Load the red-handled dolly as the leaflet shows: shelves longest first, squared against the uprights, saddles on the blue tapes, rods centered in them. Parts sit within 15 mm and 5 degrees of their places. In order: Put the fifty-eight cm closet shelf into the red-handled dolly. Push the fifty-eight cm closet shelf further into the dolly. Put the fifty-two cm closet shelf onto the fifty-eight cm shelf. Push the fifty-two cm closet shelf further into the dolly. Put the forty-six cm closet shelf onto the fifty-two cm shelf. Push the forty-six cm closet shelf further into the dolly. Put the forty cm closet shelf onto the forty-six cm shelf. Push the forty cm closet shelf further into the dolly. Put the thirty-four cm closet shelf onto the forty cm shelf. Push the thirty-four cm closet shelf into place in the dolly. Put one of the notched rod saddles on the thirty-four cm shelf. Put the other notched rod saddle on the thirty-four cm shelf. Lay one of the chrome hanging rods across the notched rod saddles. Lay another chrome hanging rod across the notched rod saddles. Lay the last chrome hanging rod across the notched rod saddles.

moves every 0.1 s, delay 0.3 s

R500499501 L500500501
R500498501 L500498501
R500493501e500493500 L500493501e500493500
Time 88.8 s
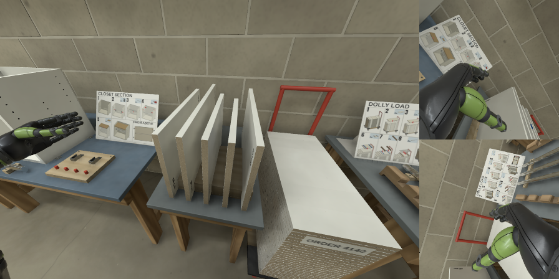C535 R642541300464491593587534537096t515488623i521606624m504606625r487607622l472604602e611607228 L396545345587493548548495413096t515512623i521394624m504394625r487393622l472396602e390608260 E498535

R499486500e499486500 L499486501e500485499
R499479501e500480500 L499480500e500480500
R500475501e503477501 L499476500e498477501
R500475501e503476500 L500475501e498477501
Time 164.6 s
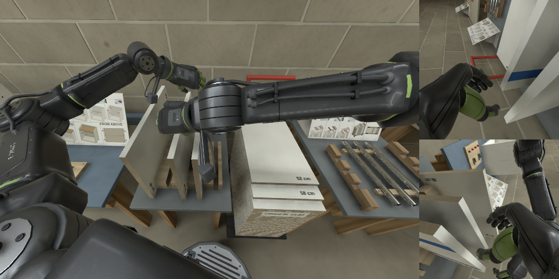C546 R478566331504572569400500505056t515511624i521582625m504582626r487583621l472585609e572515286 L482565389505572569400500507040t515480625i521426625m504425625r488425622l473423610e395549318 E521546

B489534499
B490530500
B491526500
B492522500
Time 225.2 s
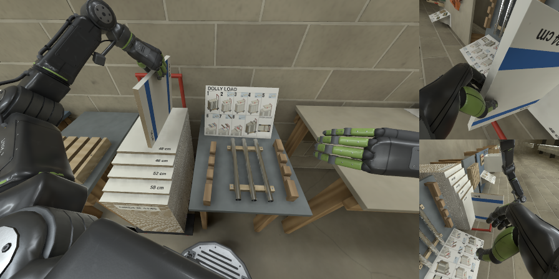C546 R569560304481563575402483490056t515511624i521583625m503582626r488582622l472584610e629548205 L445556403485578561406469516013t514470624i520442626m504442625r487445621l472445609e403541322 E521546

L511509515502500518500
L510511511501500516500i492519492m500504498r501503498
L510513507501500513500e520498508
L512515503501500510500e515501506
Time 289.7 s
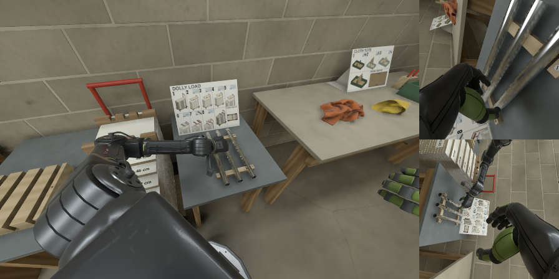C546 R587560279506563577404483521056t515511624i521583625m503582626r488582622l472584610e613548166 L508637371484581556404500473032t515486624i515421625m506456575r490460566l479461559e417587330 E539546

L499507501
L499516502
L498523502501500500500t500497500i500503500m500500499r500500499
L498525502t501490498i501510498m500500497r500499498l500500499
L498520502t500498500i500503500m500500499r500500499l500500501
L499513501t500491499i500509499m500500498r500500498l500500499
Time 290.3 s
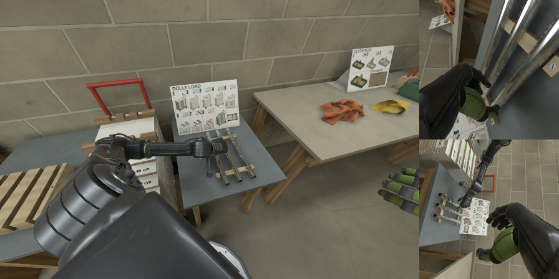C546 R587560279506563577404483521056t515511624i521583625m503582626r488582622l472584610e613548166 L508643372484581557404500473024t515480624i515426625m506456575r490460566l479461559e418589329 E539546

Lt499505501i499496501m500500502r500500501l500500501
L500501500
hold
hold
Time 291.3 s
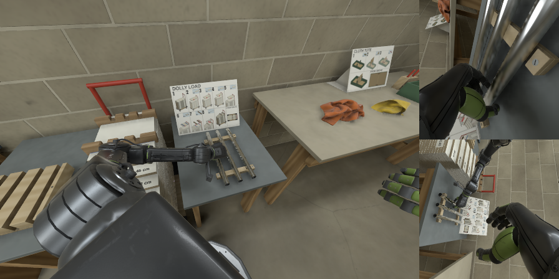C546 R587560279506563577404483521056t515511624i521583625m503582626r488582622l472584610e613548166 L507650373484581557404500473022t515479624i515428625m506457574r490460566l478461560e419592327 E539546

hold
Lt501494500i500505500
hold
Li500505500
Lt500496500i500505500
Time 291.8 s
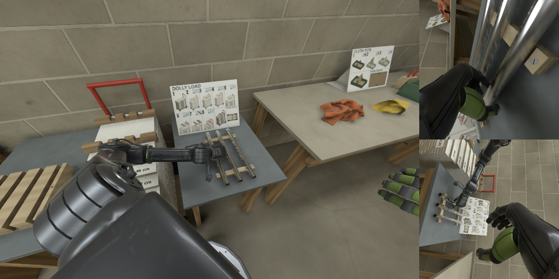C546 R587560279506563577404483521056t515511624i521583625m503582626r488582622l472584610e613548166 L507650372484581557404500473021t515479624i515428625m506457574r490460566l478461560e418592327 E539546

Lt500496500i500505500
Lt500496500i500505500
Lt500496500i500501500
Lt500495498i501507498m500500499l501500499
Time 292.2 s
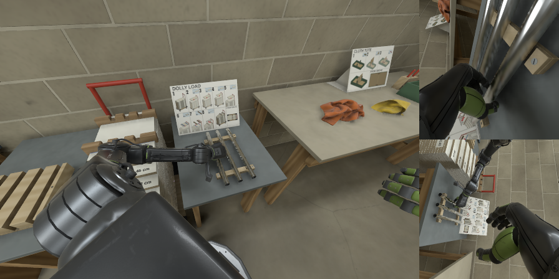C546 R587560279506563577404483521056t515511624i521583625m503582626r488582622l472584610e613548166 L507650372484581557404500473012t515472624i515434626m506457574r490460566l478461560e418592327 E539546

Lt501488496i502513496m500500497r500500497l501500497
Lt501483494i502518493
L500498500t501483495i502517494m500500497r500500497
L500495499t501482495i503517494m500500497r500500497l501500497
L500489499t501482494m500500497
L500482498t501481494i503517494m500500497r500500497
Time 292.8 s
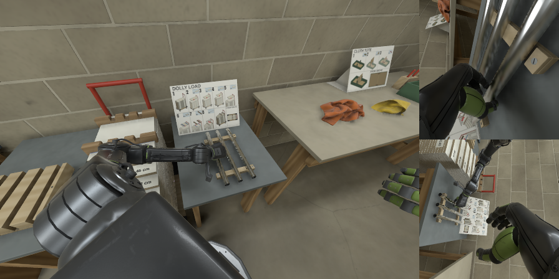C546 R587560279506563577404483521056t515511624i521583625m503582626r488582622l472584610e613548166 L507650372484581557404500473009t516470624i516437625m506456572r490460564l479461557e418592327 E539546

L499472497i502518494m500500497r500500497l500500498
L499461496m500500497l500500498
L498454495m500500497r500499497l500499498
L498453494m500500497
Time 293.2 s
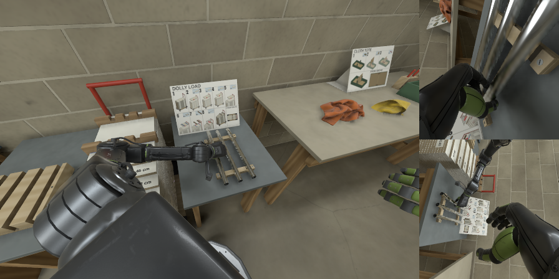C546 R587560279506563577404483521056t515511624i521583625m503582626r488582622l472584610e613548166 L507645372484581557404500473008t516470624i516437625m507456568r491460560l480461554e417589328 E539546

L498453494e495477509
L498452495m500499498r499499499l500499499
L498457495
L499467496
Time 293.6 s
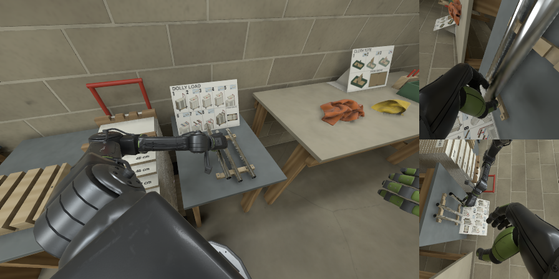C546 R587560279506563577404483521056t515511624i521583625m503582626r488582622l472584610e614548166 L506626370484581557404500473008t516470624i515437625m507456565r491459557l479460552e414579332 E539546

L499479498r500499499l500499499
L499490499
hold
hold
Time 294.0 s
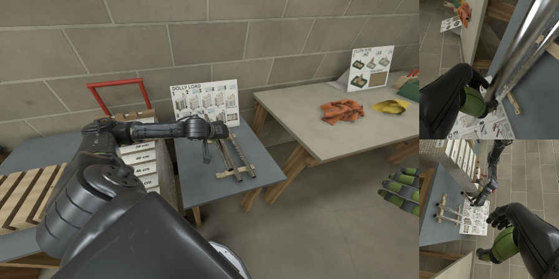C546 R587560279506563577404483521056t515511624i521583625m503582626r488582622l472584610e613548166 L506609368484581557404500473009t516470624i515437625m507455563r490459557l479459551e414574334 E539546

hold
B500501507
B499503521
B499505537
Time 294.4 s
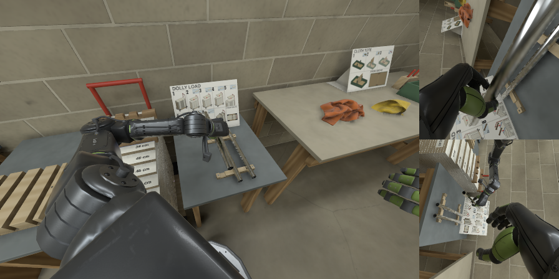C546 R587560279506563577404483521056t515511624i521583625m503582626r488582622l472584610e613548166 L506608368484581557404500473009t516470624i515437625m507455563r490458556l478458551e414574334 E539546

B499507550
B499509560
B498510567
B498510569
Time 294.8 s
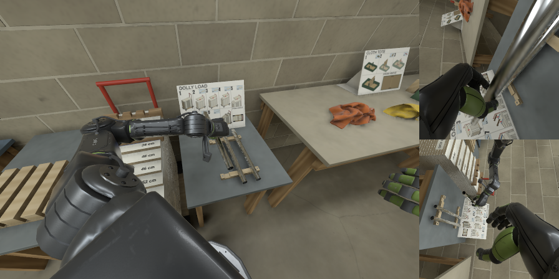C546 R587560279506563577404483521056t515511624i521583625m503582626r488582622l472584610e614548169 L505608368484581557404500473009t516470624i515437625m507455563r490458556l478458551e411574333 E539546

B498509567
B499508561
B499507551
B499505537
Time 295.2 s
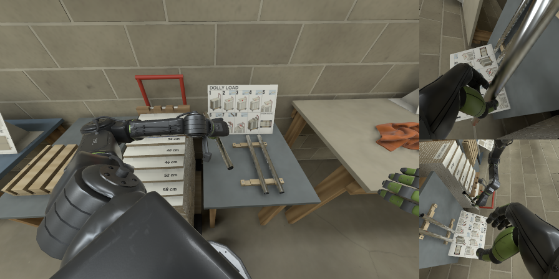C546 R587560279506563577404483521056t515511624i521583625m503582626r488582622l472584610e613548166 L506608368484581557404500473009t516470624i515437625m507455563r490458556l478458551e414574334 E539546

B499503522
hold
hold
hold
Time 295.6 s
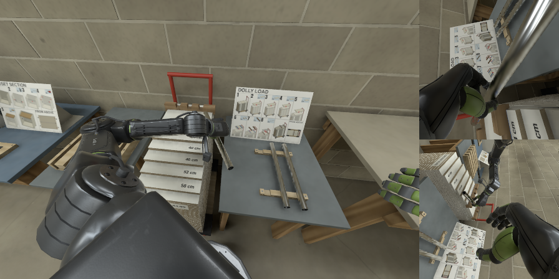C546 R587560279506563577404483521056t515511624i521583625m503582626r488582622l472584610e614548166 L506608368484581557404500473009t516470624i515437625m507455563r490458556l478458551e414574333 E539546

hold
hold
hold
L496499503500501500500
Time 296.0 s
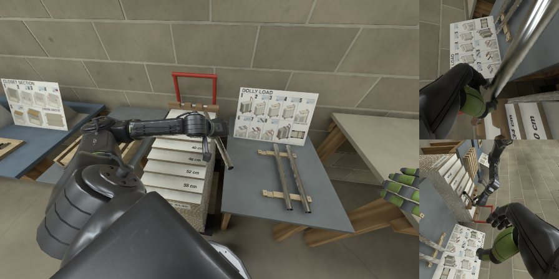C546 R587560279506563577404483521056t515511624i521583625m503582626r488582622l472584610e613548166 L506608368484581557404500473009t516470624i515437625m507455563r490458556l478458551e414574334 E539546

L491499509500502500500
L484498517500504500500
L477499524500506500500
L471499531500507500500
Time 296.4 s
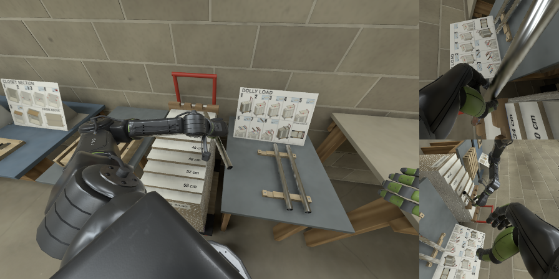C546 R587560279506563577404483521056t515511624i521583625m503582626r488582622l472584610e613548166 L505608369485581557403500474009t516470624i515437625m507455563r490458556l478458551e413573334 E539546

L467499536500508499500
L466498538500508499500
L466498538500508500500
L467498538500508500500
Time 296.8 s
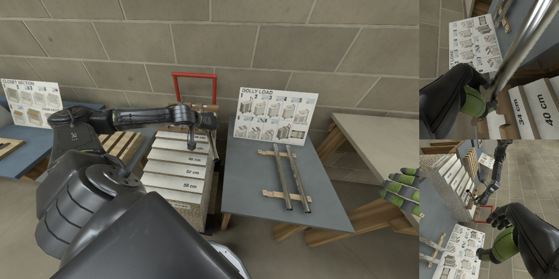C546 R587560279506563577404483521056t515511624i521583625m503582626r488582622l472584610e614548166 L493609383491581558401500485009t516470624i515437625m507455563r490458556l478458551e403557328 E539546

L467498537500508500500
L467498537500509500500
L466498538500509500500
L467498538501509500500
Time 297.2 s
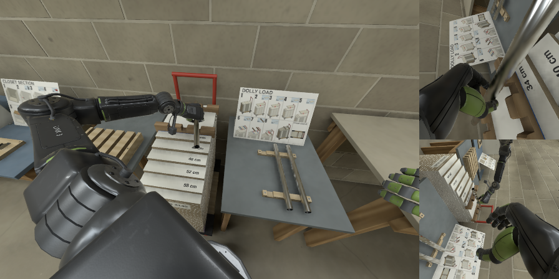C546 R587560279506563577404483521056t515511624i521583625m503582626r488582622l472584610e614548166 L478609400498581558400499497009t516470624i515437625m507455563r490458556l478458551e400551326 E539546

L468498537501509500500
L469500533501507500500
L471504527501506500500
L475506520
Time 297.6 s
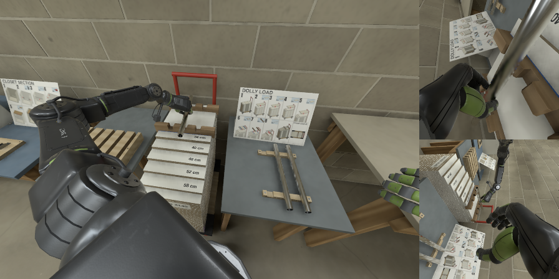C546 R587560279506563577404483521056t515511624i521583625m503582626r488582622l472584610e614548166 L464609417505581558400500510009t516470624i515437625m507455563r490458556l478458551e403558329 E539546

L480507513500502500500
L486506507
L492504503
L496500501
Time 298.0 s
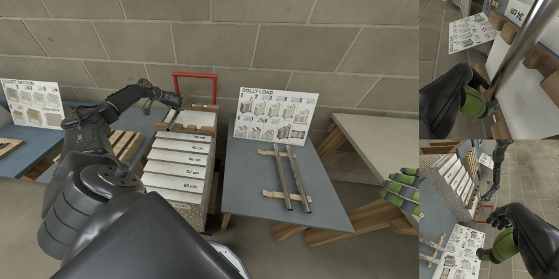C546 R587560279506563577404483521056t515511624i521583625m503582626r488582622l472584610e614548166 L453613427510581558401501516009t516470624i515437625m507455563r490458556l478458551e410566333 E539546

hold
hold
hold
hold
